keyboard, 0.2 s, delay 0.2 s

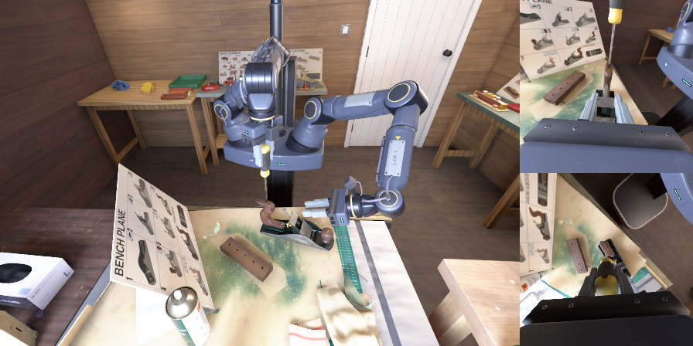R -5 377 577, 0 100 0, 72 0 70, 32. L 123 533 526, -87 37 31, 34 0 94, 30. Base. Camera 670, -3 59 80, 100 5 0

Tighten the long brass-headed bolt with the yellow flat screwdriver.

R> a1 r3 q11 x31
